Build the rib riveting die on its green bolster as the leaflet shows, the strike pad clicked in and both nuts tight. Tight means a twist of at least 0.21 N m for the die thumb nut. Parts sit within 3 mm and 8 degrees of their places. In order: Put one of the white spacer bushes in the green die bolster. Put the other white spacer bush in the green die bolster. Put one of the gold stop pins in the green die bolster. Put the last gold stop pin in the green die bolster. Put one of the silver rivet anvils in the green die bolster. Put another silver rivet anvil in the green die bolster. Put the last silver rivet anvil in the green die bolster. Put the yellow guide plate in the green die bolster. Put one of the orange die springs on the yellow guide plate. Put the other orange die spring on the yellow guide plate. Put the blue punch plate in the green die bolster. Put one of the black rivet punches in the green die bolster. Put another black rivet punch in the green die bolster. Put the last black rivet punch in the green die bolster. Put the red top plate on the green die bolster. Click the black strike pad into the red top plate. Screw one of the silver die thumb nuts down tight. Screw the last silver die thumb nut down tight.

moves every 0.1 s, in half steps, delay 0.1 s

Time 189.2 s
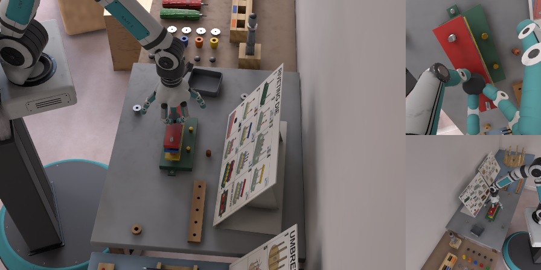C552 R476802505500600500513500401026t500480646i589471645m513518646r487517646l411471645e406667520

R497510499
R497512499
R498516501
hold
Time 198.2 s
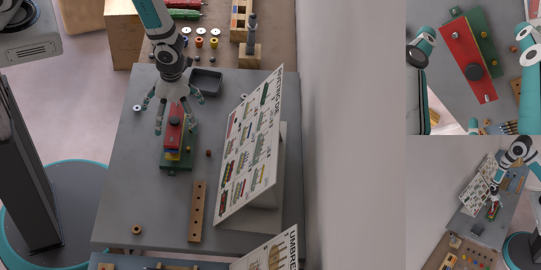C552 R476797505500600500513500401158t500411647i586472646m552572647r448572647l414472647e436640513

Rt500500499
R498492501500498500500t500505500i497501500m498497500r502498500l503501500
R496480504500490500500t500508500i494502500m496494500r504495500l506502500
R489476510500472500500t500510500i491503500m494492500r505492500l508503500
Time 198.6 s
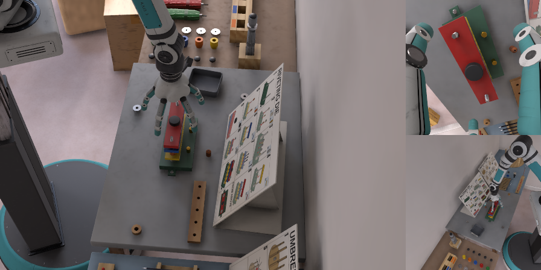C552 R476796505500600500514500401158t500412647i583473647m551571647r449571647l417473647e435639514

R479486517500444500500t500510500i490503500m494492500r506492500l509503500
R474496524500420500500t500508500i490503500m494492500r506492500l510503500
R471502530500404500500t500507500i490503500m494492500r506492500l510503500
R469504531500398500500t500505500i490503500m494491500r506491500l510503500
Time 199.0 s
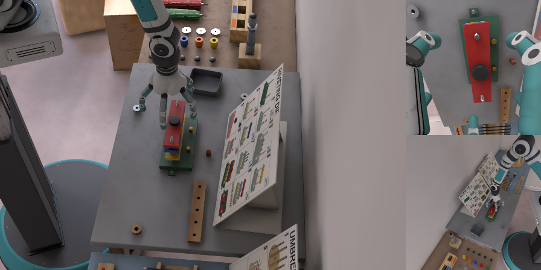C552 R472793509500600500557500418134t500425647i571477647m544560647r456561647l429477647e433636517

R467504532500396500500t500506500i490504500m493491500r506491500l510503500
R466502530500394500500t500506500i490504500m493491500r506491500l510503500
R467502532500394500500t500507500i489504500m493491500r507491500l510503500
R467504532500396500500t500508500i489503500m493491500r507491500l510503500
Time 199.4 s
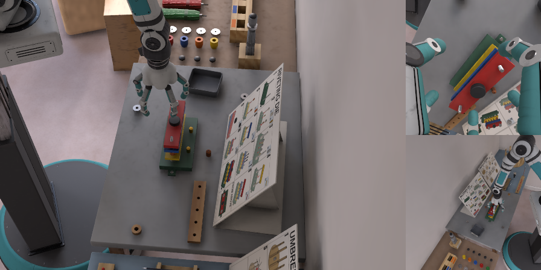C552 R465794516500600500598500482111t500432647i559481647m536550647r463550647l441481647e432635521

R467504532501396502500t500508500i489503500m493490500r507491500l511504500
R469504531501394502500t500509500i489503500m493490500r507491500l511504500
R466504530500394500500t500508500i489504500m493490500r507490500l511504500
R466502530502396499500t500509500i489504500m493491500r507490500l511504500
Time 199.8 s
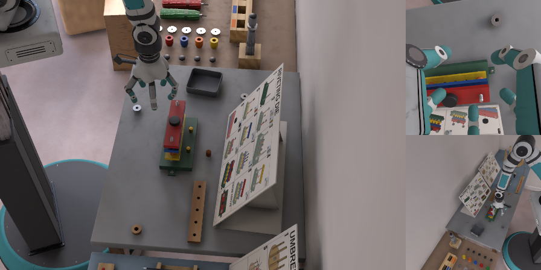C552 R459796523500600500582500557085t500443647i546485647m528538647r472539647l453485647e432634525

R466502530502396499500t500510500i489504500m493491500r507490500l511504500
R469504531500396500500t500511500i489504500m493491500r507491500l511503500
R469504531500394500500t500511500i489504500m493490500r507491500l511503500
R467504532500394500500t500511500i494502500m497495500r504495500l506502500
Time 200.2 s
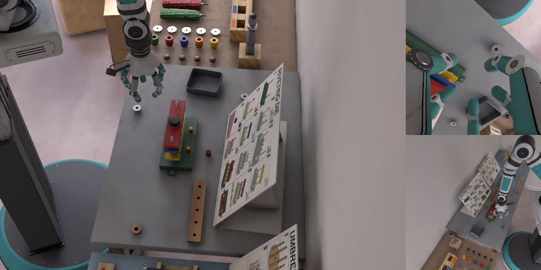C552 R452797530500600500518500598059t500456647i533490647m519527647r480528647l466489647e432634530

R467508532500396500500t500511500i494501500m498496500r503495500l506502500
R470518529500402500500t500511500
R474532524500416500500t500503499i495502498m497496498r503495498l506502498
R478546518501434502500t500509496i486505493m491488493r509488493l515505493
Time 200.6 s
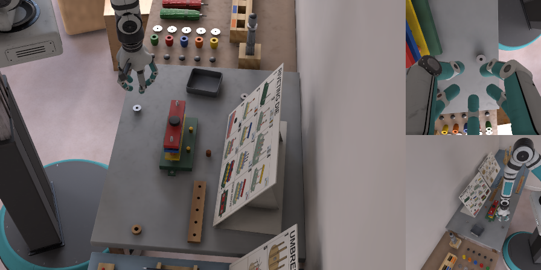C552 R446800537500600500446500584041t500469647i526491647m517522647r484522647l473491647e434637536

R484554513500456500500t500503500i501500500m499500500r500501500l501500500
R489556505499472498500t500503499i497501499m498498499r501498499l503501499
R492556502499482498500t500507497i492503496m495493496r505493496l508503496
R494556501t500500501i504498502m503504502r497504502l495498502
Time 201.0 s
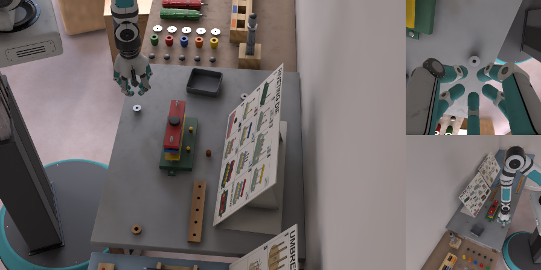C552 R443812540500600499423500563030t500474645i521493645m512518644r487518645l480493645e443649540

R497556499502496499500
R499552498i509497504
R499546498500500500500l496499501
R497532499
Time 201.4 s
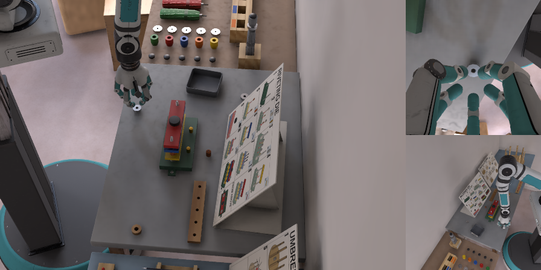C552 R443824540500600500421500561036t500474646i525492647m515521646r485521647l475492647e450661541

R499514498
hold
R499498498
hold
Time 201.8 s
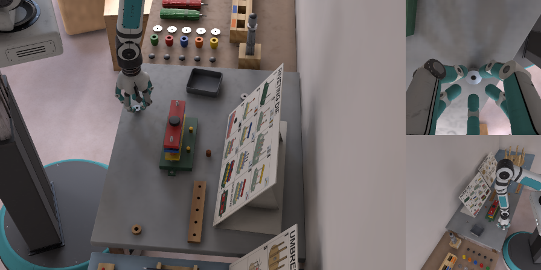C552 R443827540500600500421500561037t500473647i525492647m515522647r484522647l474492647e451663541

R497504499
R497516499
R497526499
R498528501
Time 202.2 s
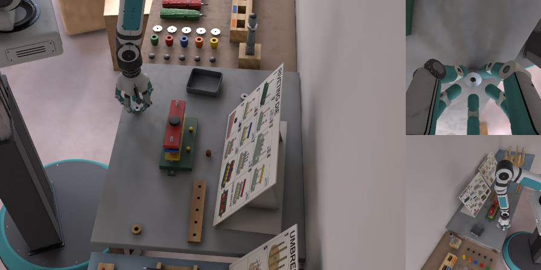C552 R442830540500600500421500561037t500473647i525492647m515522647r484522647l474492647e453666542

R498522501t500503500i497501500m498497500r502497500l503501500
R497510499t500505500i495502500m497496500r503496500l505501500
Rt500505500i495502500m497496500r503496500
Rt500505500i495502500m497496500r503495500l505502500
